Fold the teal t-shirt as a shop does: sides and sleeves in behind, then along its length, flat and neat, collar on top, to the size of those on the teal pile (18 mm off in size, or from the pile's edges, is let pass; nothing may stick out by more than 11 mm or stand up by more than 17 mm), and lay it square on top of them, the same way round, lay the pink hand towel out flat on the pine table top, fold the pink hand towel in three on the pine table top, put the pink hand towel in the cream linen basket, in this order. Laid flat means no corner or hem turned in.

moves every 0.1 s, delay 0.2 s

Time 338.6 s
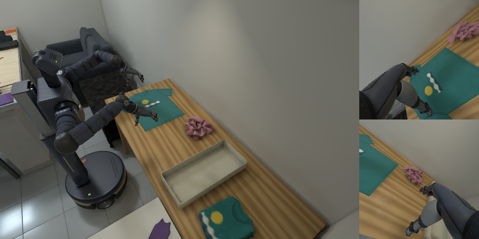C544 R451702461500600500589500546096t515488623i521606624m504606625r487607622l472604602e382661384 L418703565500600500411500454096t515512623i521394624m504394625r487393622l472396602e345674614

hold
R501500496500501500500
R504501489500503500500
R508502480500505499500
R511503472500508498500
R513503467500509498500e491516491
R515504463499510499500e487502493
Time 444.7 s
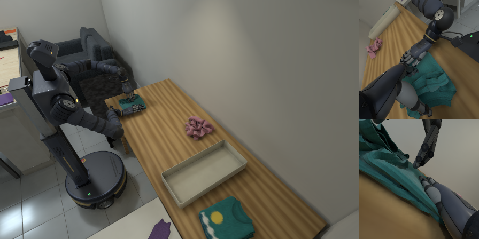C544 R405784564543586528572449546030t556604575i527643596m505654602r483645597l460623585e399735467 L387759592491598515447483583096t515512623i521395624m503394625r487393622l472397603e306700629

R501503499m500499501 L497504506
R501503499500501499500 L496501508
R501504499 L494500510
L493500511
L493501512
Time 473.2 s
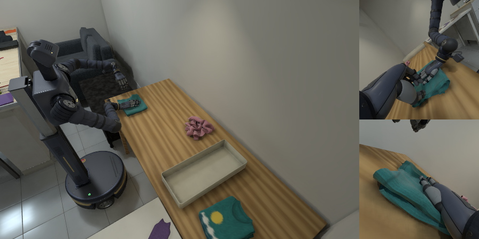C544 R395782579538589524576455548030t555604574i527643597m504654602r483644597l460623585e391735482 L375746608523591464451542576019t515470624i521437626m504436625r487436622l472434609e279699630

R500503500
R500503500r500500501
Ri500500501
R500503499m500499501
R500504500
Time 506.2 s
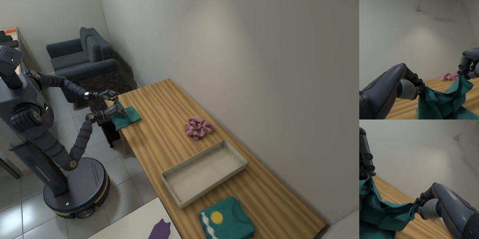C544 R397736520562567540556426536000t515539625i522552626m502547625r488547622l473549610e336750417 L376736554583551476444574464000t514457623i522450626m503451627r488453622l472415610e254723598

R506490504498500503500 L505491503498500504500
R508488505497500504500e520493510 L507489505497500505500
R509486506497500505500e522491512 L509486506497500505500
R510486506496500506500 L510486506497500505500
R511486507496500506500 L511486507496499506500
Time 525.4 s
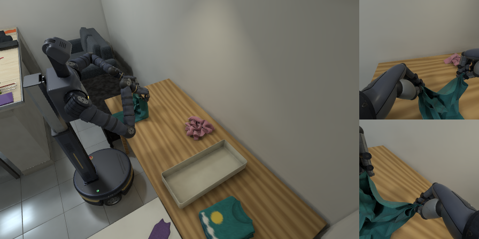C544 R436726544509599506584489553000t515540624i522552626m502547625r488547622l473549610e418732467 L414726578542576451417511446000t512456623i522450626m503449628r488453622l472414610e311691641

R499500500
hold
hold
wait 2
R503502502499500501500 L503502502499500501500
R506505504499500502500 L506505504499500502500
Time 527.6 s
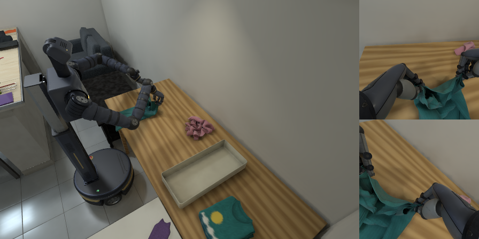C544 R457746558481598488582522552000t515540624i522552626m502547625r488547622l473549610e424723479 L435746592521574437418478447000t512456623i522450626m503449628r488453622l472414610e330691638

R516516510497500505500 L515516510496500506500
R516516510496500505500 L516516510496500506500
R515516509496500506500 L515517510497500506500
R514515509496500506500 L514516509497499506500
R513513508496500506500 L512514508496499506500
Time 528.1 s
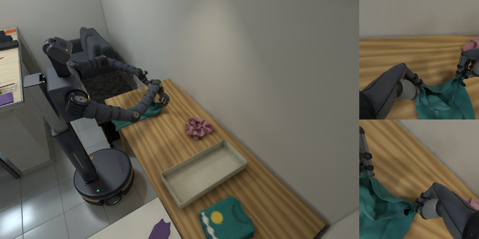C544 R465755563470594481579535550000t515540624i522551626m502547625r488547622l473549610e426715489 L443755597511571431421464450000t512456623i522450626m503449628r488453622l472414610e341695633

R510510506497500505500 L509511506497500505500
R506508504498500503500 L506507504498500504500
R503504501 L503503501t507470483i496522489m503515491
Lt508469483m503515491
Lt508467481i496524488m503516491l499498500
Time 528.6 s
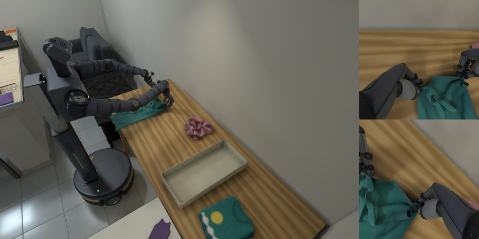C544 R471762567460588475574547548000t514540624i522551626m502547625r488547622l473549610e424704503 L449762601505568427425454453000t512456623i522450626m503449628r488453622l474417610e350699627

hold
hold
L500502499l499497499
R501499500501500499500t506537479i496476488m503490494l499501500 L500501499500500499500t508468481i496522488m501516490
R503496501503500495500t504524489i497487494m502498498r499508501l498507501e505508486 L502498501503500495500t506481490i498509496m500506494r499492501l498500500
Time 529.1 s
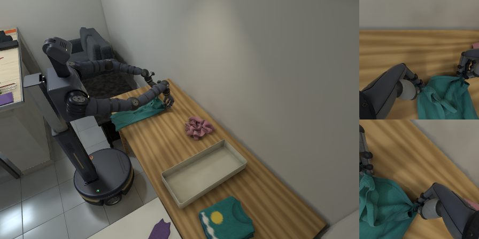C544 R471762567461588475574547548000t514540624i522551626m502547625r488547622l473549610e424704504 L449762601504568427426453452000t512456623i522451625m504448629r488453622l474418611e350699626

R504493502505501492500t501499498i499508500m500512500r499516501l497517501 L504494502505500492500t504505499i499491500m500489499r499482501l499505500
R501495501504500494500t501482501i499518500m500520501r499525501l500524500 L502494501503500494500t504521502i500479500m501482498r499477500l499509499
Rt501478501i500518500m501522500r500518500l501518499 Lt505525503i500478500m501484498r500486500l500507499
R500499500500500500500t500481501i500516498m502517499r501510499l502508499 Li500484499m500489498r500495499
R501500501500500499500t500493500i500506499m501508500l501503499 L501500501501500498500t500507500i499495499m500496499r501496499
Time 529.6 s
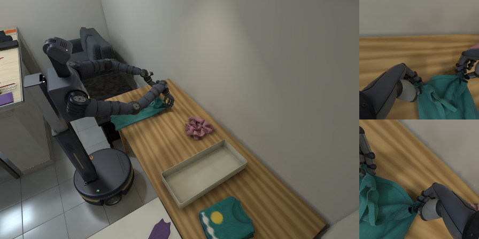C544 R472760568469593480578537550006t515538623i521560626m503558625r487562623l470564611e426708497 L451760602510571430422462450006t514461622i521442626m504438627r487437622l472422610e348699628

R502499502503500495500t500500499i500500499m500501500 L502499502503500494500
R502498501506500492500 L503497502505500492500i500501501e493495505
R501498500504500494500t500501500 L502497500504500494500
R501499500 L501498499502500497500
R502500501502500496500 L501501501502500497500
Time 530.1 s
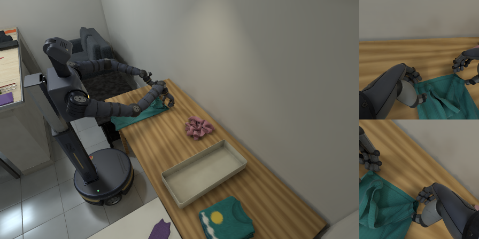C544 R473760569475596484580529552036t515521624i521572625m504572625r488572622l472574609e426712494 L452760603515573434420470449036t515479624i521428625m504428625r488428621l472425609e346698629

R502500502504500494500 L502501502503500495500
L501500501502500496500
R500499500501500499500
hold
hold
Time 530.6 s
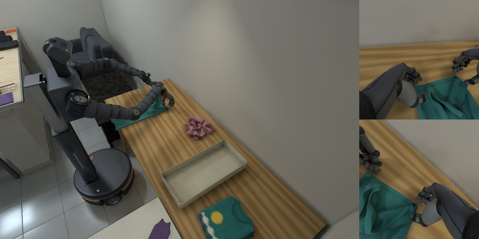C544 R474760569482598489582521553036t515521624i521572625m504572625r488572622l472574609e426714490 L453760603521575437418479447036t515479624i521428626m504428625r488428621l472425609e345698630

hold
R500500499
hold
R499499499
hold
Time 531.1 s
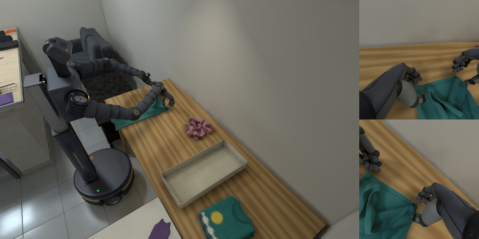C544 R474760569483598489582521553036t515521624i521572625m504572625r488572622l472574609e426714490 L453760603521575437418479447036t515479624i521428626m504428625r488428621l472425609e345698630

hold
R501499500 L500499500
R502495501501500498500 L502495501502500498500
R503491502503500496500 L504491502503500495500
R504488502504500494500 L504488502504500493500
R504485503505500492500 L504485502506501493500
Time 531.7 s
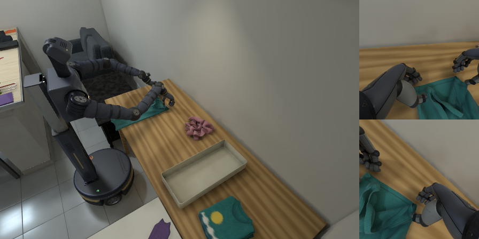C544 R475758569484598489583519553036t515521624i521572625m504572625r488572622l472574609e426714490 L453759604522575438417480447036t515479624i521428626m504428625r488428621l472425609e345698630

R502485502504498494500 L503485502509502497500
R501488499503496497500 L501486501511503501500
R500489498502495497500 L500487499512504502500
R499489498502495497500 L500487499513505502500
R499489498502495498500 L499488499513505503500
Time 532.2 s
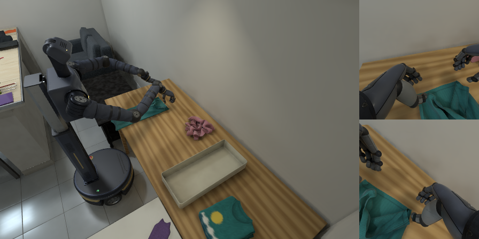C544 R477751571494600497582507556036t515521624i521572625m504572625r488572622l472574609e427715485 L455752605526582448415494448036t515479624i521428626m504428625r488428621l472425609e344694632

R499490497502496498500 L499489499512504503500
R499491496502496498500 L499489498512504502500e507485499
R498491495502495498500 L498490497513505502500
R497491495502495498500 L497491497513505503500
R497493494502495498500 L496493498512505503500
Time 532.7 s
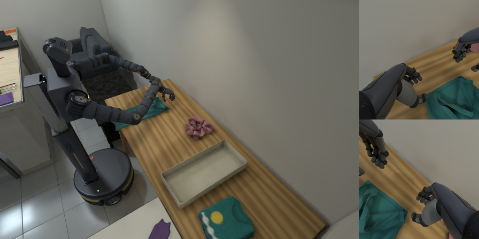C544 R477746569499600500577500564036t515521624i521572625m504572625r488572622l472574609e428716481 L454746605518593467411502455036t515479624i521428626m504428625r488428621l472425609e347686632

R497494493502495498500 L496494498512504503500
R496496492502496498500 L495496497513504503500
R494497491502496498500 L494496496512504502500
R494498491502496498500 L494497496510504502500
R495499493501497498500e501501488 L495499497508503502500
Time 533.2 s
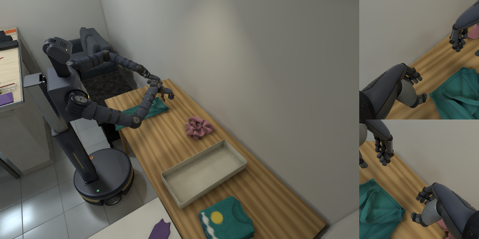C544 R475742566503600504571495570036t515521624i521572625m504572625r488572622l472574609e429717474 L452742605511599490407507464036t515479624i521428626m504428625r488428621l472425609e350681631

R497500495500498499500 L497500498506502501500
L498500499
hold
hold
hold
